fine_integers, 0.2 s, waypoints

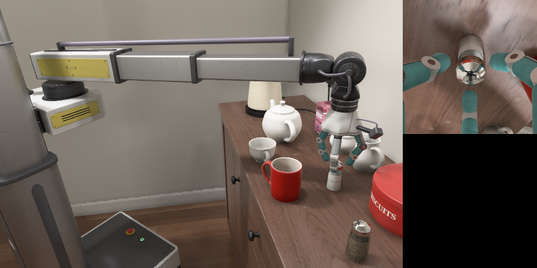R 315 -895 926, 0 0 -100, -62 78 0, 48, tips 0 -32 146, 28 16 147, -28 16 146. Camera -417 -1090 1348, 67 61 -42, 65 -76 -8
31485,-89535,92558,10316,-29636,-22,4786,0,-3171,14638,2767,1610,14690,-2790,1580,14646

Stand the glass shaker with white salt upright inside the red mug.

31474,-89559,92565,10318,-29640,-17,4816,0,-3224,14702,2800,1628,14699,-2805,1550,14699
